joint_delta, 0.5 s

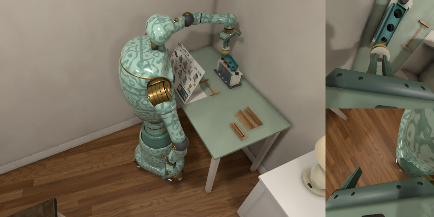R joints 25 26 -124 52 -120 30 -117, 22 -298 480, -41 -5 -91, 20 97 -15, 110. L joints 97 44 -94 60 124 -104 -11, 593 391 1012, 2 1 -100, -86 -50 -3, 14. Torso joints 352. Base. Camera 70 -940 1956, -1 64 -77, 99 -9 -8

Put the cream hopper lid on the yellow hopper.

L487500502499489515493494 B500500500
